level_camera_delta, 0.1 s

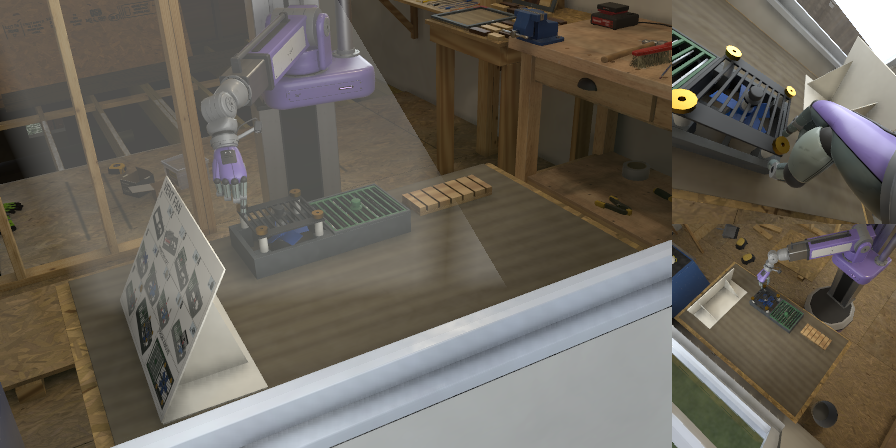R -276 750 1507, -1 100 1, 23 1 -97, 21, tips 15 22 122, 15 80 123, 6 36 86, -9 31 78, -18 32 70. Base. Camera 870, -3 48 88, 100 7 0

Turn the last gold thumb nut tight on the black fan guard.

R499499497499464498496t500502500i500493500m500500500r500500500l501501500 B500500500
